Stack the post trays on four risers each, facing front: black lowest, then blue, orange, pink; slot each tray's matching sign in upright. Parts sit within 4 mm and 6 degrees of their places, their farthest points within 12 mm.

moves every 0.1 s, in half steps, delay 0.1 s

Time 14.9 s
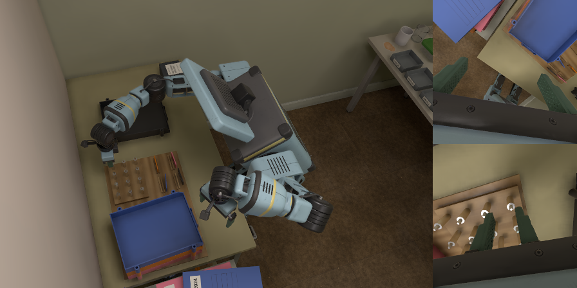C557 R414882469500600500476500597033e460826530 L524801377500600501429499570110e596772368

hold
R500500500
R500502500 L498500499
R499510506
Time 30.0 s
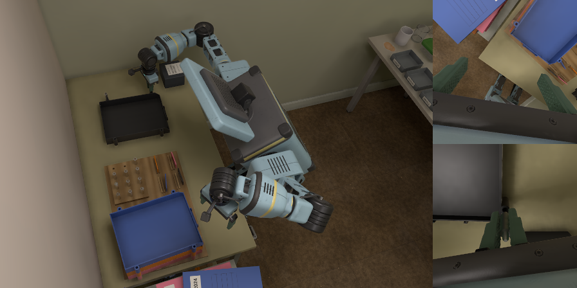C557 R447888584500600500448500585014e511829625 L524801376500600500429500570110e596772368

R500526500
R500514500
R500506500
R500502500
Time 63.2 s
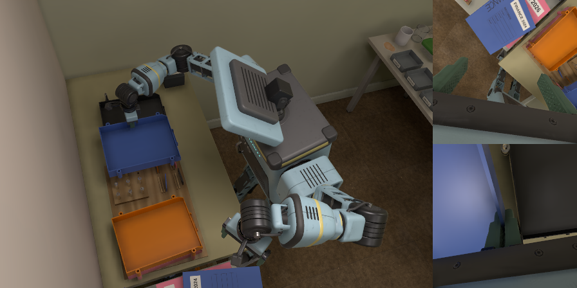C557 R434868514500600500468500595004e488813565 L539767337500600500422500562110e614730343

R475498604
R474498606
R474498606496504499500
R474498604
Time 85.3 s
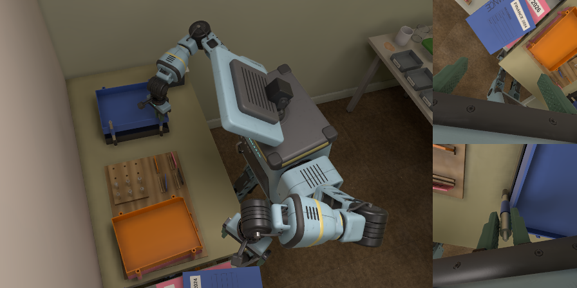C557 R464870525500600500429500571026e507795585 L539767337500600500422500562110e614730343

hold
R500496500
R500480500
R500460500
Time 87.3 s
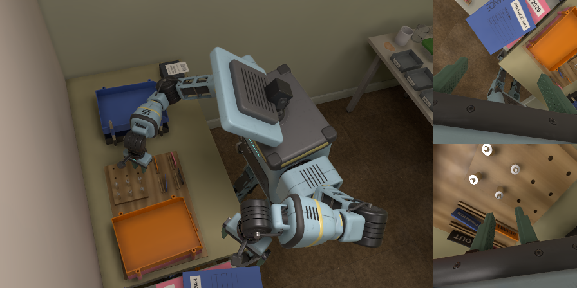C557 R447879458500600501411500545032e475827530 L539767336500600500422500562110e614731343

R494520485498498502500
R500510498
hold
hold
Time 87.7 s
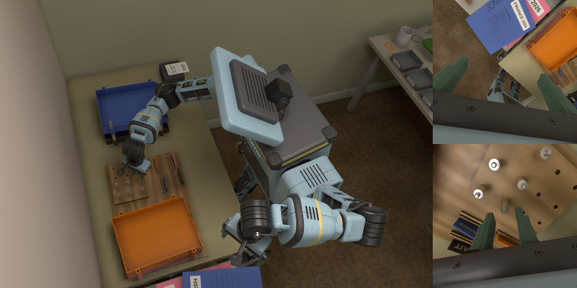C557 R446883455500600500410500544032e475828525 L539767337500600500422500562110e614730343

R500518498
R500540498
R502556500
R500560500
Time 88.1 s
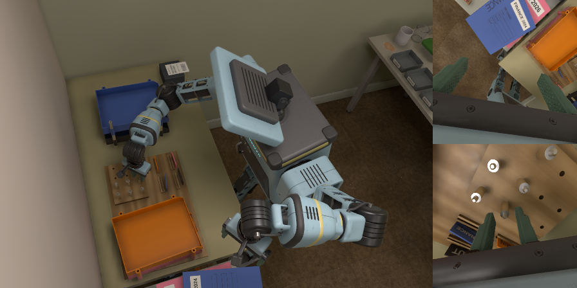C557 R446888454500600500410500544032e476830525 L539767336500600500422500562110e614730343

R500554500
R502540498
R500522500
hold
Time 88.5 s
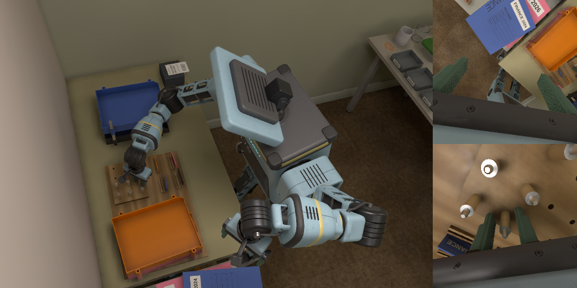C557 R446898454500600500410500544032e478834523 L539767337500600500422500562110e614730343

hold
R500500500500502500468
hold
R500500498500500500500
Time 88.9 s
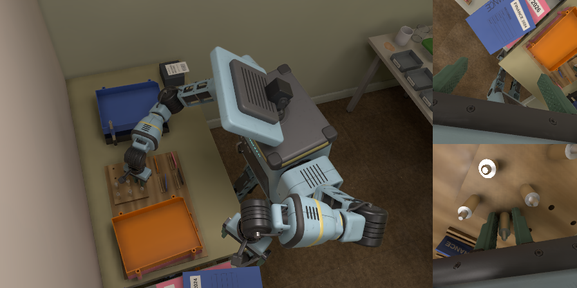C557 R446899455500600500411500545016e478835523 L539767337500600500422500562110e614730343

hold
hold
hold
R500484500
R500464502
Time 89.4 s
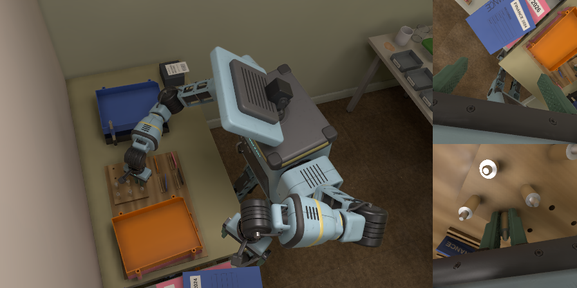C557 R446899454500600500410500544014e478835523 L539767337500600500422500562110e614730343

R499436510500506500500
R501416522500510500500
R500412544500514500500
R499424568500516498500e497462566
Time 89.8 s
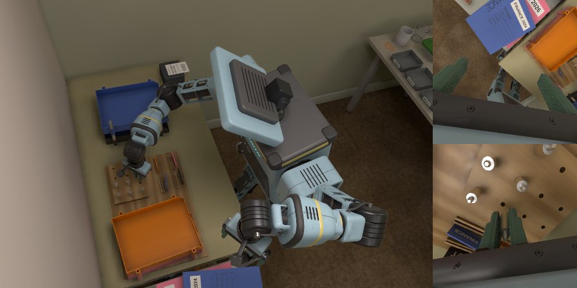C557 R446886456499600500412500548014e476830527 L539767336500600500422500562110e614730343

R499436585500516498500e506462579
R500450595500516498500e515466585
R501462601500518498500
R501472605500520500500
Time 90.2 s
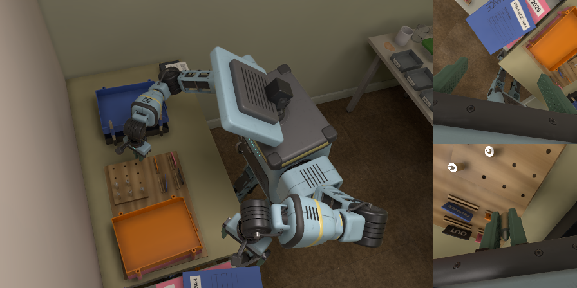C557 R446872474500600500419500558014e478823543 L539767337500600500422500562110e614730343

R500478607500520500500
R500482607500520498500
R498482607500520498500
R500484609500520500500
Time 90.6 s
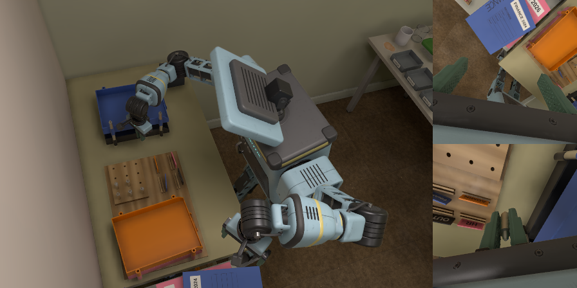C557 R446866497500600499428500569014e486816562 L539767337500600500422500562110e614730343

R500486609500520500500
R500486607500520500500
R498484607500520500500
R498484609500520500500
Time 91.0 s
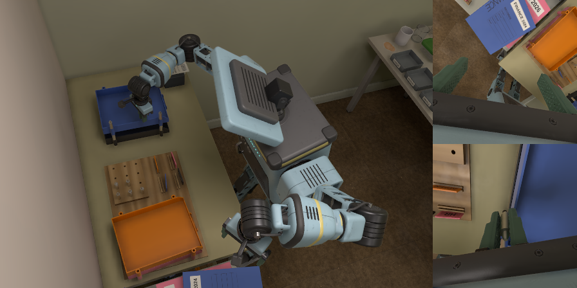C557 R446863520500600500439500579014e498805577 L539767337500600500422500562110e614730343

R500484609500520500500
R500484609500518500500
R500486607500518498500
R500488607502518498500
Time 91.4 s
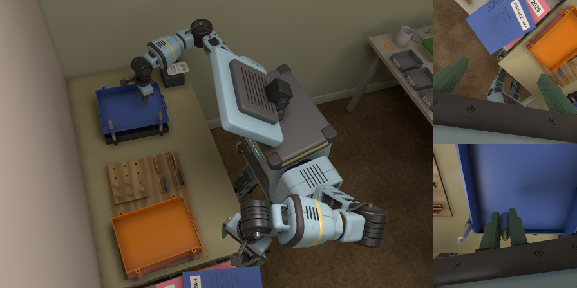C557 R446859543499600499451500587014e509792586 L539767337500600500422500562110e614730343

R500488609502518500500e536464515
R500490609500516500500
R500494607500516500500
R501500601500514500500
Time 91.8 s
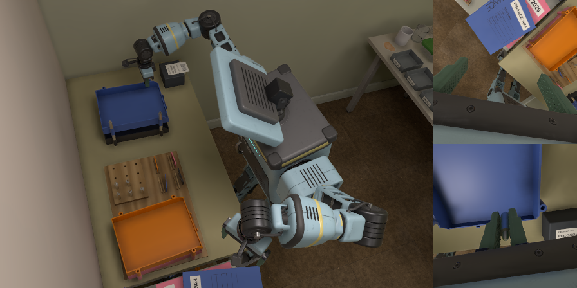C557 R446856567500600500463500593014e517783589 L539767337500600500422500562110e614730343

R498508574500510500500
R498514544
R500512518
hold
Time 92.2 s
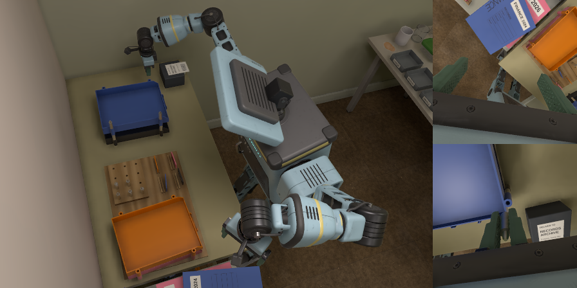C557 R446858583500600499470501595014e519781590 L539767337500600500422500562110e614730343

hold
hold
R500500500
R500508500
R498520500
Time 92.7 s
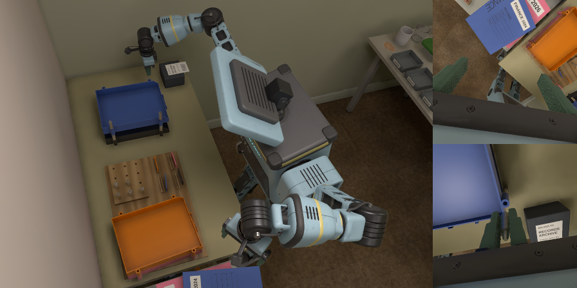C557 R446858584500600500470500595014e519781590 L539767337500600500422500562110e614730343

R496532499
R498538500
R498540500
R500540500
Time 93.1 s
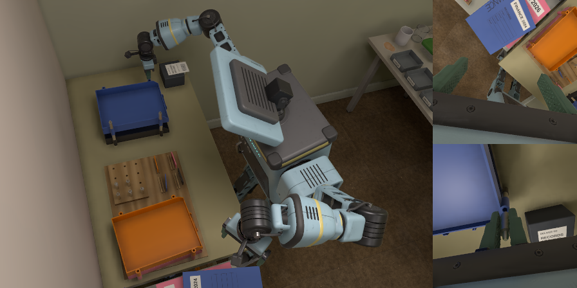C557 R446865584500600500470500595014e518783589 L539767337500600500422500562110e614730343

R500532500
R500520500
hold
R502506498500500500500
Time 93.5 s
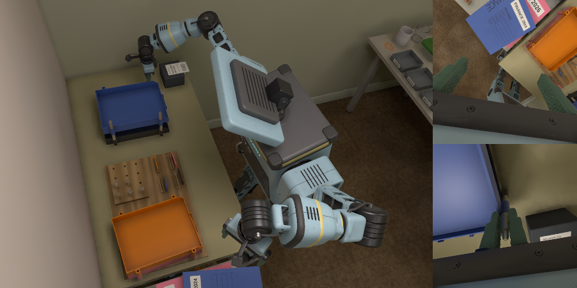C557 R446870584500600500470500595014e516785589 L539767336500600500422500562110e614730343

R502504498
hold
hold
R500504500500500500518
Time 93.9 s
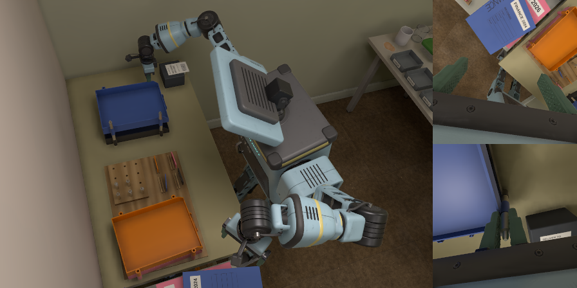C557 R446870584500600500470500595014e516785589 L539767336500600500422500562110e614730343

hold
hold
hold
R500496500
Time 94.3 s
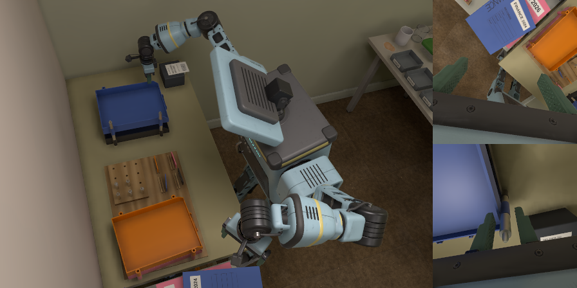C557 R446870584500600500470500595032e516785589 L539767337500600500422500562110e614730343

R500480500
R500462498
R501446494
R498442486498498500500
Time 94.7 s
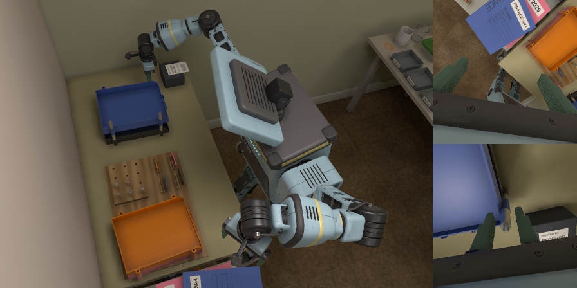C557 R446865584499600500470500595032e517783589 L539767337500600500422500562110e614730343

R496460455498496504500
R492480422497492506500
R489498400497490508500
R488506390497490508500
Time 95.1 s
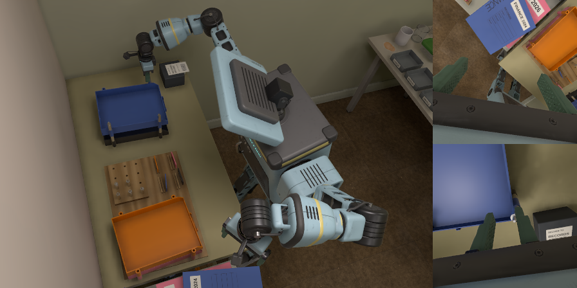C557 R445857572496600499466500594032e519781590 L539767337500600500422500562110e614730343

R488512388497490508500
R488516390497488510500
R488518390495488509500
R488518390495488509500
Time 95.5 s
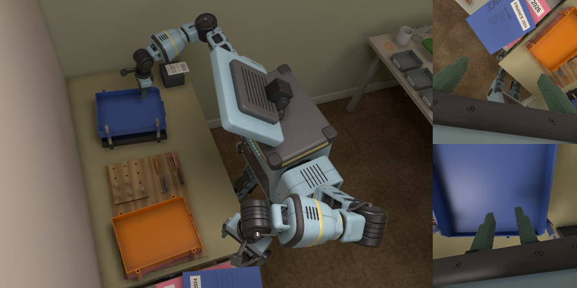C557 R442860548490599496459500591032e513787588 L539767337500600500422500562110e614730343

R488518388495488509500
R490520388495486509500
R488520388494486511500
R488518390494488511500e453550460
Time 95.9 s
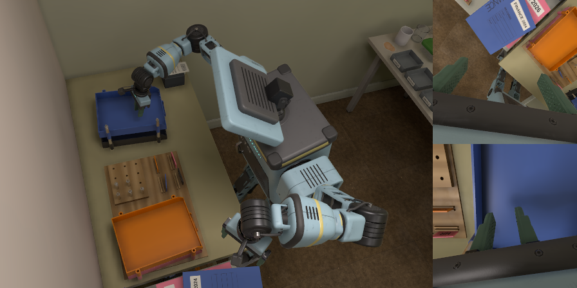C557 R440864524484598491450500587032e504799583 L539767337500600500422500562110e614730343

R490518390495488509500
R488518390493486509500
R488518388493486509500
R490518390493488509500
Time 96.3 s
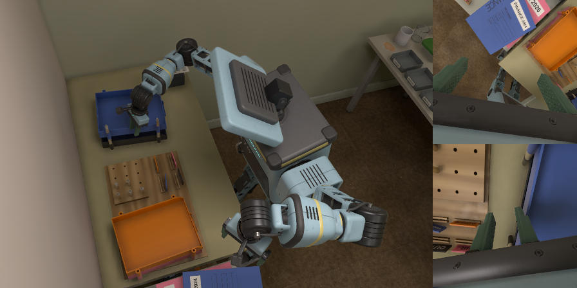C557 R437868500478596484442500581032e494810573 L539767337500600500422500562110e614731343

R490518390493488509500
R490520390495488509500
R490522390495488507500
R490524390493490507500e470534421
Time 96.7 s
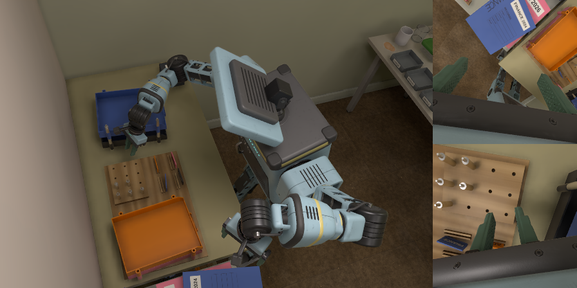C557 R435873476474594478435499576032e485821558 L539767337500600500422500562110e614731343

R492526392493490507500
R493528400493490507500
R495532427
R495528457498498502500
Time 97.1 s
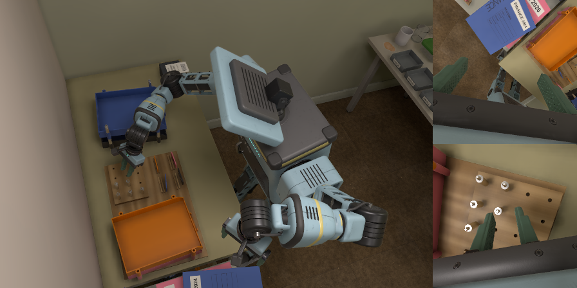C557 R433879453471592472429500571032e480829541 L539767336500600500422500562110e614730343

R498516482
hold
R500500500
hold
R500502500
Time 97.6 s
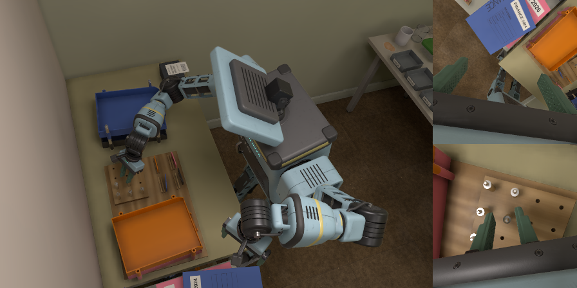C557 R432882450471591471429500571032e479831535 L539767337500600500422500562110e614730343

R500518500
R500538498500498500500
R502554498
R500560500
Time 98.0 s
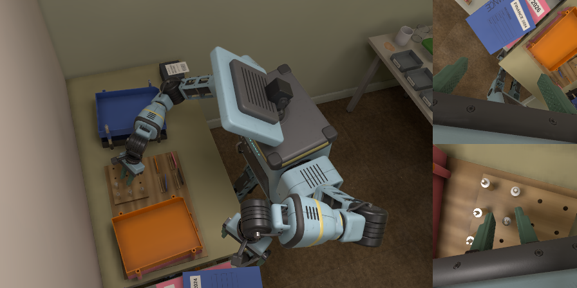C557 R432887449471591471429500570032e480833535 L539767337500600500422500562110e614730343

R500554502
R500540500
R500520500
hold
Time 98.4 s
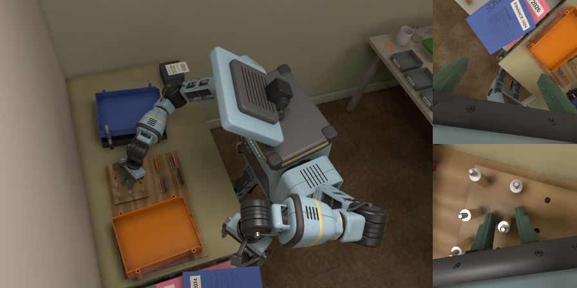C557 R432898450472591471429500570032e482837533 L539767337500600500422500562110e614730343

hold
R500498500500500500468
hold
hold
hold
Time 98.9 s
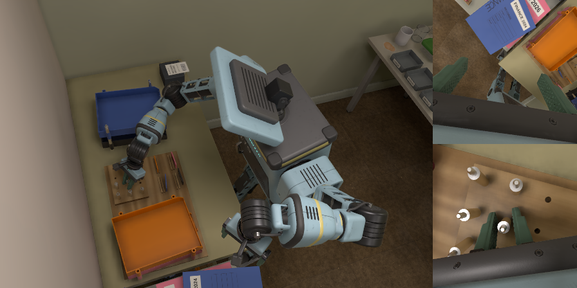C557 R432898450471591471429500570016e482837533 L539767337500600500422500562110e614730343

hold
hold
R500484500
R500464500
R498436504500504500500e486472512
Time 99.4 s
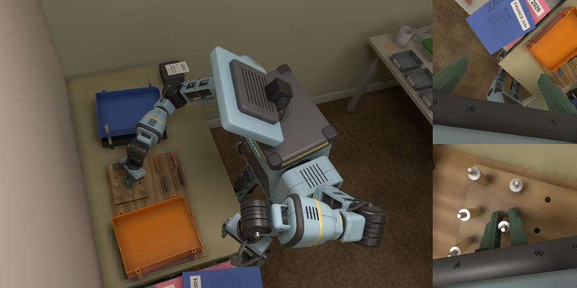C557 R432897450471591471429500570014e482837533 L539767337500600500422500562110e614730343

R499414506500506500500e482464514
R496398514500508500500e484460518
R491396525500508500500e485458522
R485400540500510500500
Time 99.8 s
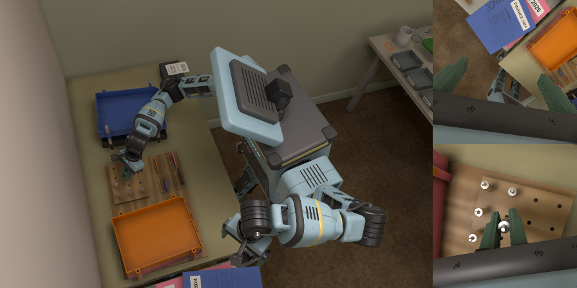C557 R432879451470591472431500573014e479830537 L539767337500600500422500562110e614730343

R481408552500510498500
R475420565500510498500
R472432579500512500500
R468448589500512500500
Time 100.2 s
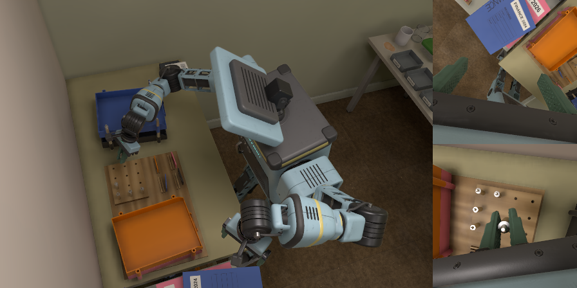C557 R428859462468591474437500578014e477821544 L539767337500600500422500562110e614730343

R463462596500510500500
R463476600500512500500
R463486602500512500500e527470556
R463490602500512500500e528470552
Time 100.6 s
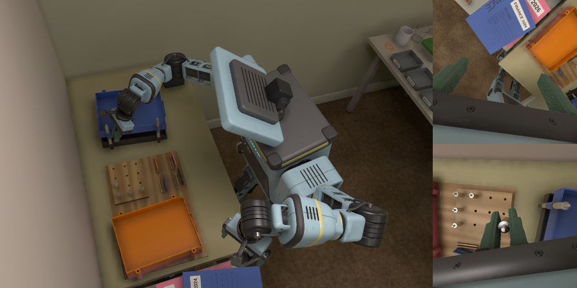C557 R420850483466591477444500583014e482814557 L539767337500600500422500562110e614730343

R460492604500512500500
R462494604500512500500
R462496604500512500500
R462496604500512500500
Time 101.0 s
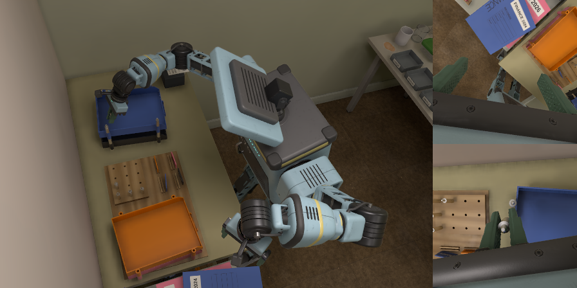C557 R412848505464591480452500588014e488809567 L539767337500600500422500562110e614731343

R462494604500512500500
R462494604500512500500
R462496604502512500500
R462500604502512500500
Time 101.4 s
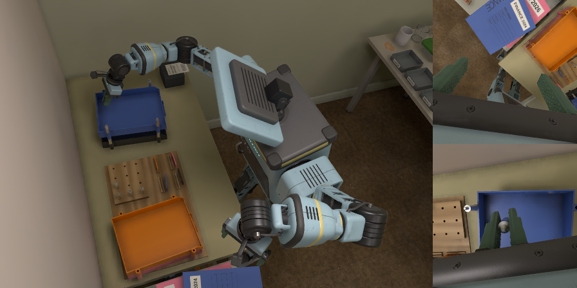C557 R404847528463591483460500591014e492806572 L539767337500600500422500562110e614731343

R462502604500510500500
R463508602500510500500
R463518600500510502500e491498491
R466536590502510502500
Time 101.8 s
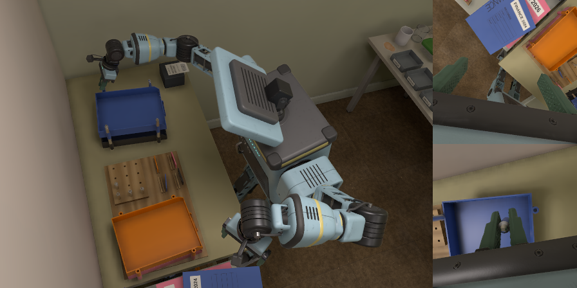C557 R396847550462591486467500594014e492805572 L539767337500600500422500562110e614731343

R472548577502510500500
R482552548
R491542523
R497524506
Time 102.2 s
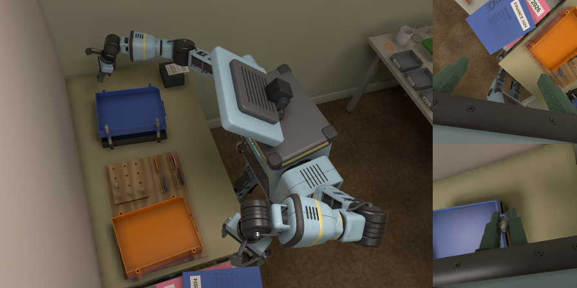C557 R390856567461591489473500596014e488807568 L539767337500600500422500562110e614730343

R500508500
hold
hold
R504508488
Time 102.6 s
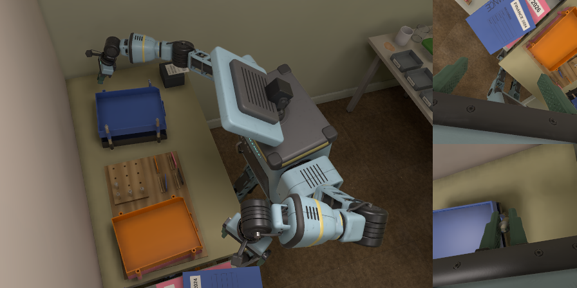C557 R390859568461591489473500596014e488808567 L539767337500600500422500562110e614730343

R507516477
R507526475
R505532480498500500500
R501538490
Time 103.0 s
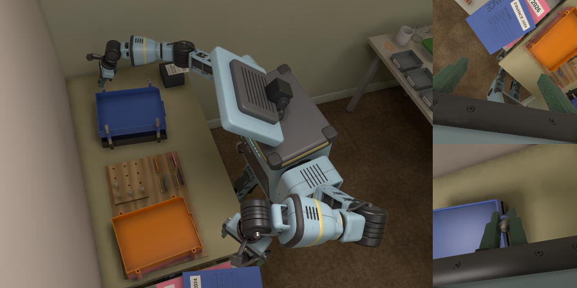C557 R391863564461591489473499596014e489809568 L539767337500600500422500562110e614730343

R499538496
R500528500
R500518500
R502510500
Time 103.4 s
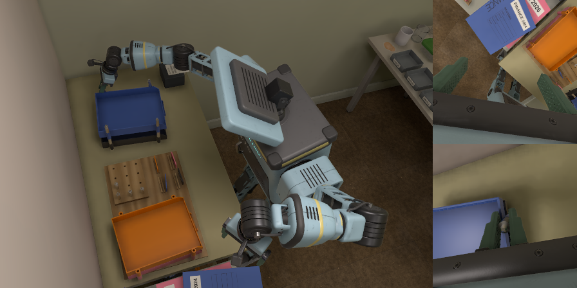C557 R391869563460591488473500596014e489812567 L539767336500600500422500562110e614730343

R502506500
hold
hold
hold
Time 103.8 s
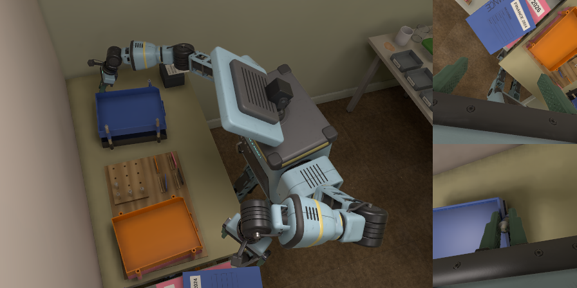C557 R391869563460591489473500596014e489812567 L539767336500600500422500562110e614730343

R502506500500500500518
hold
hold
hold
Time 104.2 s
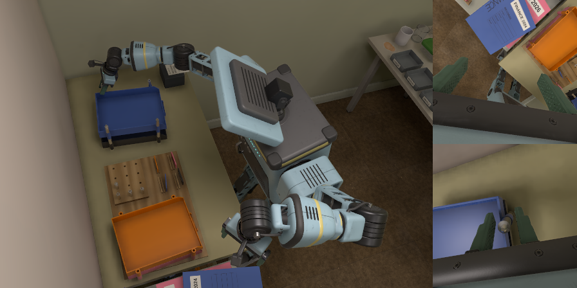C557 R391870563460591489473500596032e490812568 L539767337500600500422500562110e614730343

R500488502
R500470502
R500446500
R500424498
